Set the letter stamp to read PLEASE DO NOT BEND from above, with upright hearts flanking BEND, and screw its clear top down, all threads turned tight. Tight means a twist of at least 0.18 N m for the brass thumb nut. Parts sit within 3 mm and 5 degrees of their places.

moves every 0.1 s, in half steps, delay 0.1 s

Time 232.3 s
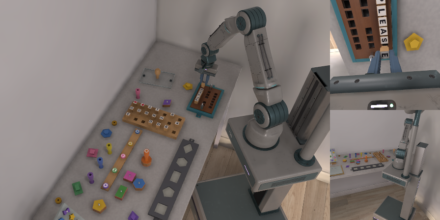C548 R566836598500600500407500537018e593706555

R500512500
R501524502
R501532502
R501532502
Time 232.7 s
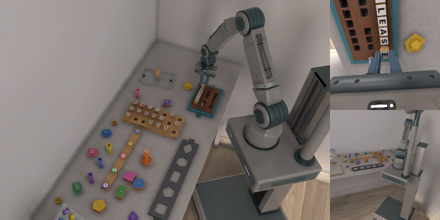C548 R566841599500600500407500538018e592709558

R498526501
R499522498
R500518500
R500514500
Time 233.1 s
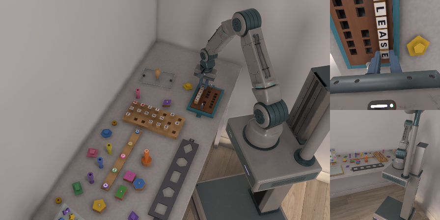C548 R566845599500600500407500538018e590712560

R500506500
hold
hold
R500502500499500498510
hold
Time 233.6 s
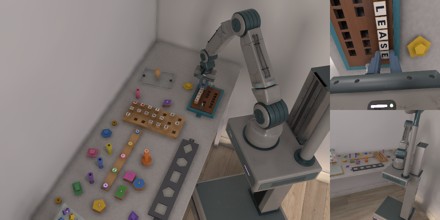C548 R566846599500600500407500538019e590712561

hold
hold
R500492500
R500482500
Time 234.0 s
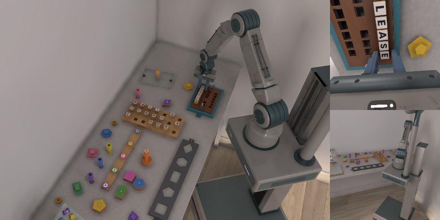C548 R566846599500600500407500538028e590712561

R496464495501506502500
R490446487501518502500
R477444470502528499500
R461460453499536498500
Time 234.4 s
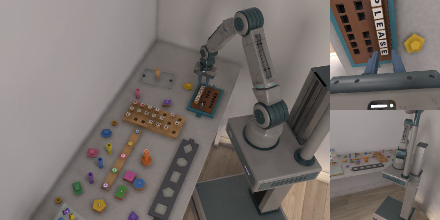C548 R564836596500600500412499548028e591706553

R450480441499538498500
R446492438500538500500
R446498436500538500500
R446500436500538500500
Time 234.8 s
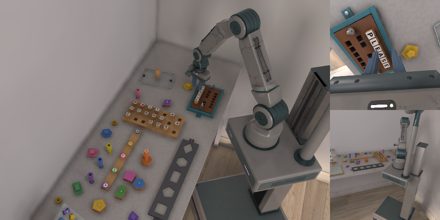C548 R553834583500600500429500570028e583703543

R446500436500538500500
R446498436500538500500
R444498437500538500500
R444500438500538500500
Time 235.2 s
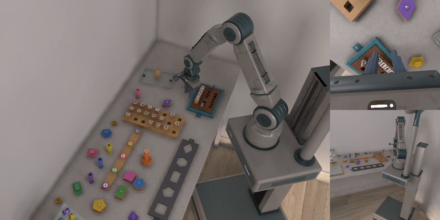C548 R541833569500600500451500587028e575702534

R446502436500538500500e461504447
R446500436500538500500e462504444
R446500436500538500500
R446500438500538500500
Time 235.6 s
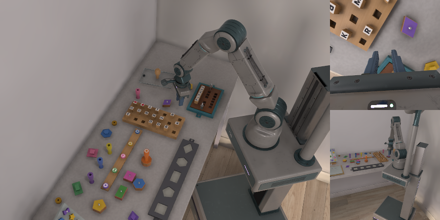C548 R530834556500600500477500597028e567703522

R446500438500538500500
R446500436500538500500
R446500436501538502500
R446502436501538502500
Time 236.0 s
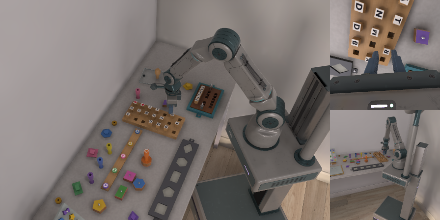C548 R518834543500600500505500600028e561705511

R447508440500538500500
R451520444500536500500
R464528459500530500500
R482528477500522500500
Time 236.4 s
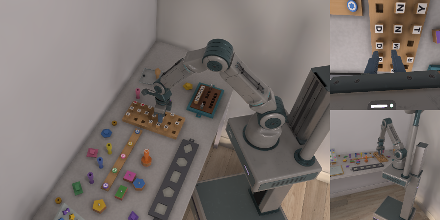C548 R508838530500600500532500595028e554710502

R495520493500512500500
hold
R500502500
hold
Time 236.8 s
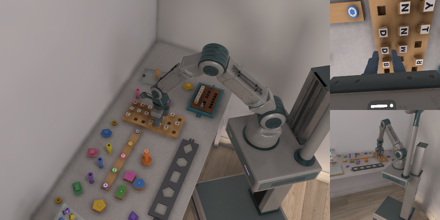C548 R507840530500600500536500593028e552712501

hold
R500512500
R500524500
R501530502
R501526502
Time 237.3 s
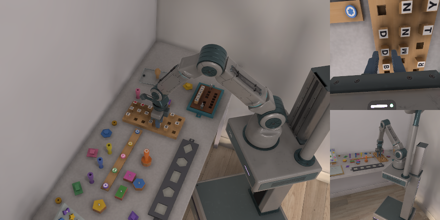C548 R507844530500600500536500593028e550714503

R500514500
hold
hold
hold
R500500500500500500472
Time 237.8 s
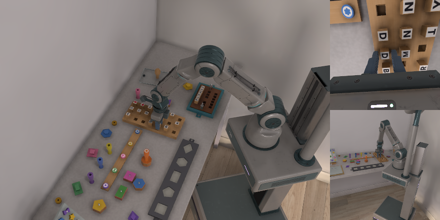C548 R507846530500600500536500593028e549715503

hold
hold
hold
R500494500
R500484500
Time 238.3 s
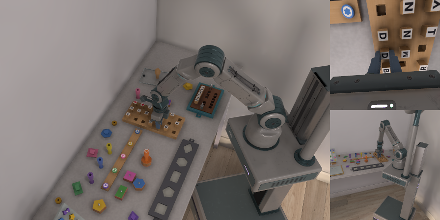C548 R507845530500600500536500593018e549715503

R500466500500494500500
R500446500500484500500
R509438505500474500500
R523444514500466500500
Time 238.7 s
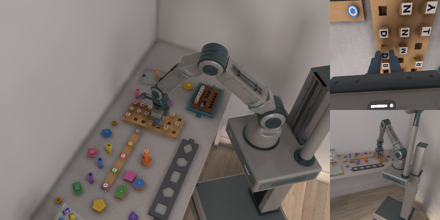C548 R507837530500600500528500596018e555709502

R539458527500464500500
R549476534500462500500
R555490540500462500500
R558496541499462498500
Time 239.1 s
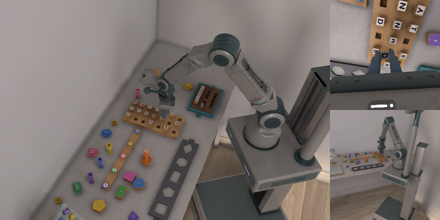C548 R516830536500600501501499600018e564702508

R558498541499462498500
R557500539500462500500
R558500541500464500500
R558500541500464500500
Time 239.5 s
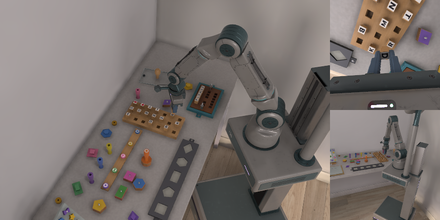C548 R530829546500600500471500596018e570699517

R558500541500462500500
R557500539499462498500
R557500539499462498500e529492529
R558500541500462500500e531492528
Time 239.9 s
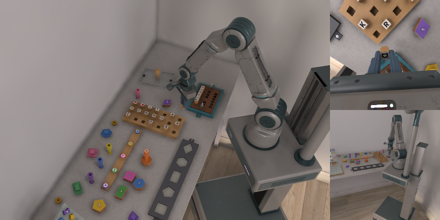C548 R542830554500600500446500584018e577697524

R558500541500462500500
R558500541500462500500
R558502541500462500500
R557504539500462500500
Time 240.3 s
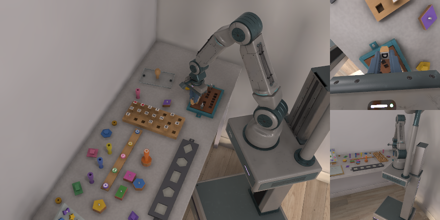C548 R553830562500600500427500568018e585695531

R555510538500462500500
R551520535500464500500
R539528527500468500500
R521528513500476500500
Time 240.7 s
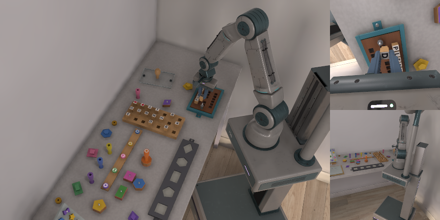C548 R564833570500600500411500546018e590697539

R506522504500486500500
hold
hold
hold
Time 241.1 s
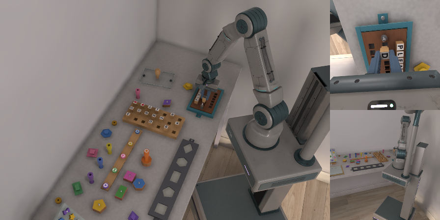C548 R565836571500600500407500538018e590698542

R500508500
R501520502
R502530504
R501534502
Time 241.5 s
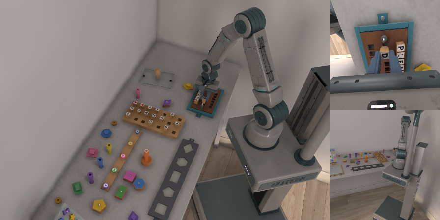C548 R566841571500600500407500538018e588701544

R500530500
R500524500
R500520500
R502516499
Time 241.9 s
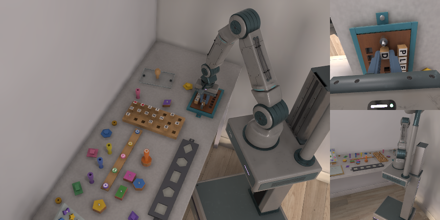C548 R566846571500600500407500538018e585704548

R500508500
R500504500
hold
hold
R500500500
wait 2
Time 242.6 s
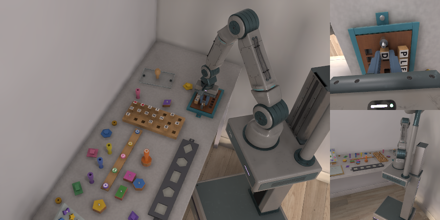C548 R566846571500600500408500538018e585705549

hold
R500500500500500500510
hold
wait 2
R500496500
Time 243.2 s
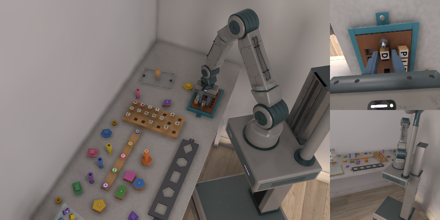C548 R566846571500600500408500538028e585705549

R500488500
R497472499500504500500
R490452497500516500500
R474444494500526500500
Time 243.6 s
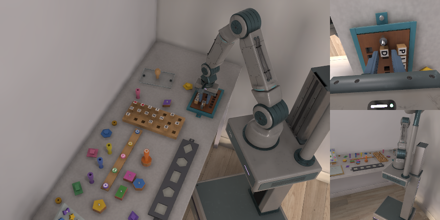C548 R564839571499600500411499545028e587701544

R450454488500534500500
R433472484499538498500
R423486482500538500500
R423496482500538500500
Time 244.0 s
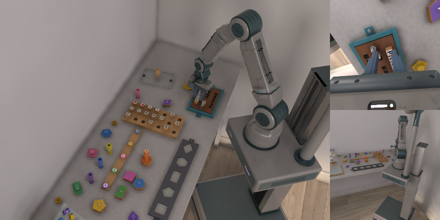C548 R550834567500600500426500567028e582699536

R423500482500538500500
R423500482500538500500
R421500482502538499500
R423500480500538500500
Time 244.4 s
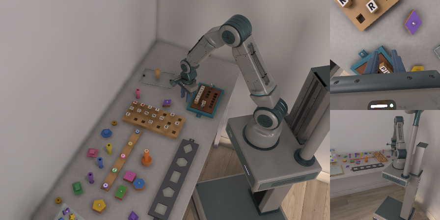C548 R536833564500600500445500583028e571702530

R423500480500538500500
R423500482500538500500
R423500482501538502500
R423500482501538502500
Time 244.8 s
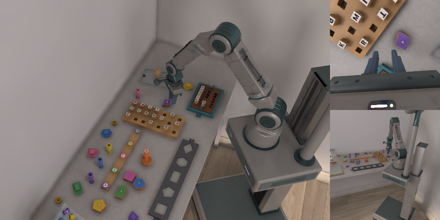C548 R517834560500600500473500596028e562707524

R423500482500538500500
R421500482500538500500e453534465
R423500482500538500500
R423500480500538500500
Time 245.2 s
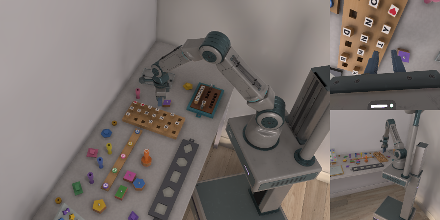C548 R503833556500600500498500600028e553714518

R423502482501538502500
R424508484501538502500
R430518483500536500500
R445526486500532500500
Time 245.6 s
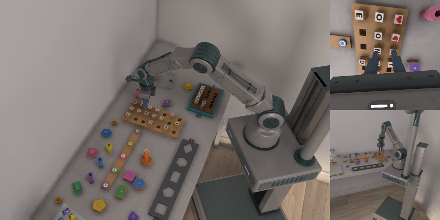C548 R487835552500600500525500597028e544723513

R469530493500524500500
R488524498501514502500
hold
hold
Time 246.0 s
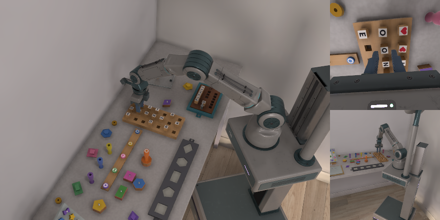C548 R483840552500600500536500593028e541728512

R500500500500500500500
R500500500
hold
R500504500
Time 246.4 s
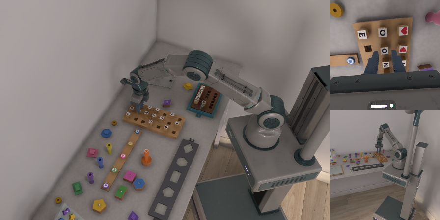C548 R483840552500600500537500593028e541728512

R500514500
R500524500
R500528500
R500522500
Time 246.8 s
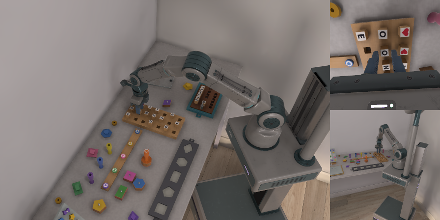C548 R483844551500600500536500593028e539731513

R500512500
hold
hold
hold
R500500500500500500472
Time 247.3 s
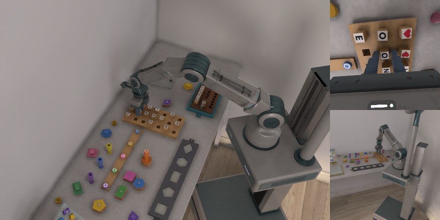C548 R483846551500600500537500593028e539732513

hold
hold
hold
R500494500
R500484500
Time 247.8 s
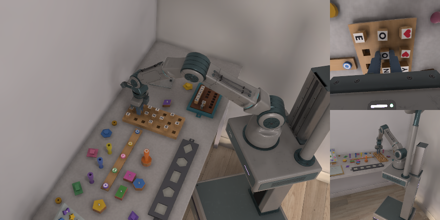C548 R483846551500600500537500593018e539732513

R500466500500496500500
R501444502500486500500
R512434504500474500500
R537440511500466500500
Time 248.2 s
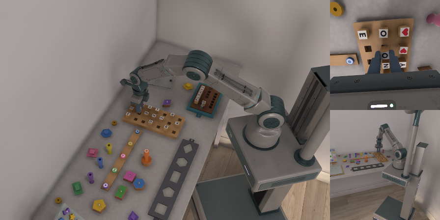C548 R483837552500600500530500595018e543725513

R561458516500464500500
R574476522500462500500
R581490523499462498500
R583498524499462498500
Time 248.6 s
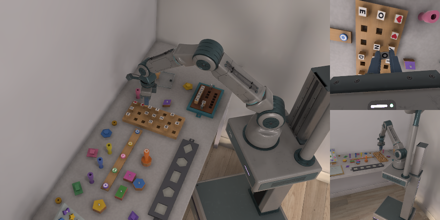C548 R496829555499600500503500600018e553714517

R583500524500462500500
R583500524500460500500
R583500522499460498500
R583500522499462498500e540474523
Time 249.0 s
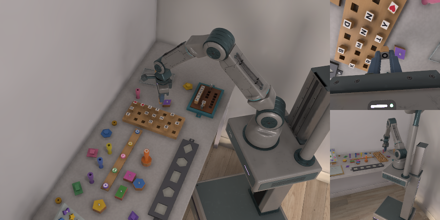C548 R514829560499600500475500597018e562707523

R583500524500462500500
R583500524500462500500
R582500525500462500500
R582500525500462500500
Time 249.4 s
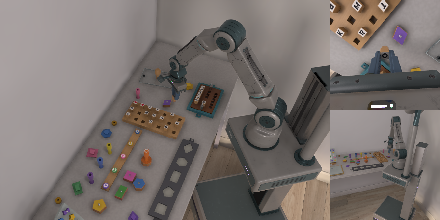C548 R531830565499600500449500586018e572701528

R583498524499462498500
R583500524499462498500
R583500522500462500500
R583502522500462500500
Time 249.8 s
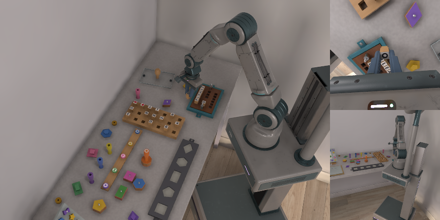C548 R549830570500600500427500568018e582698534

R581508523500462500500
R574520522500462500500
R557528518500468500500
R532530509500476500500
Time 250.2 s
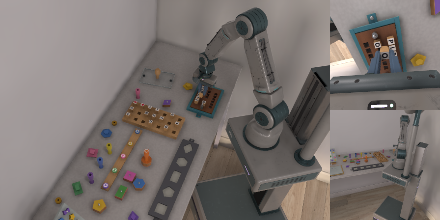C548 R566833575499600500410500544018e591697541

R512524502499486498500
R502512499
hold
R500500500
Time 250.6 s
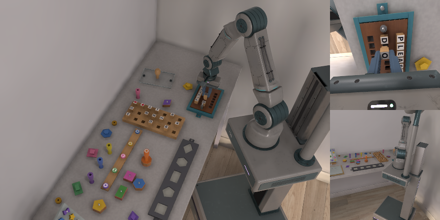C548 R567836576500600500407500538018e590699543

R500500500501500502500
hold
hold
R500508500
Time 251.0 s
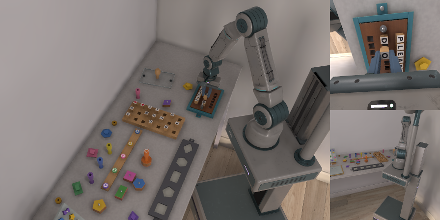C548 R568836576500600500407500538018e590699544

R500518500
R501528502
R501534502
R498532501
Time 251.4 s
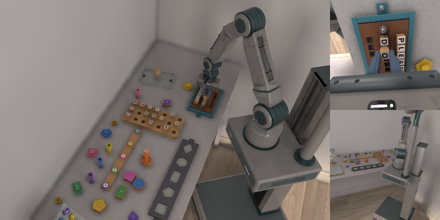C548 R568841576500600500407500538018e588702547

R500524500
R500518500
R500516500
hold
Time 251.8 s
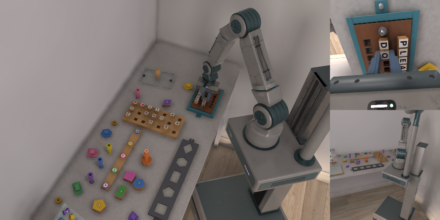C548 R568846576499600500407500538018e586705550

hold
hold
R502500499500500500510
hold
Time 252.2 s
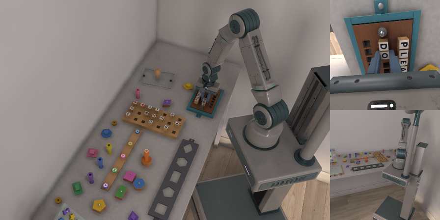C548 R567846576499600500407499538018e586706551

R500500500
hold
R500498500
R500488500
R499476498500502500500
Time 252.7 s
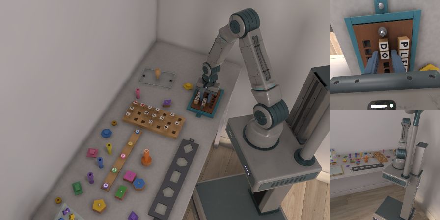C548 R568846576500600500407500538028e586705550

R494458496500512500500
R484448492500524500500
R468452485500532500500
R452466477499536498500e472484447
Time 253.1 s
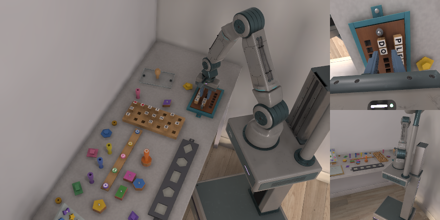C548 R563835574499600500416499554028e588699542

R443482472499538498500
R438492471500538500500
R438496471500538500500
R438498471500538500500
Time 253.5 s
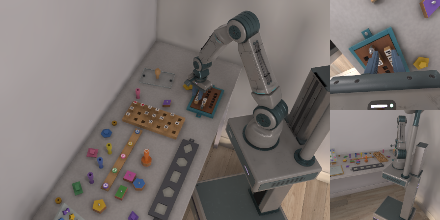C548 R552833568500600500432500573028e579699533

R438500469500538500500
R440502469500538500500
R438500469500538500500
R438500469500538500500
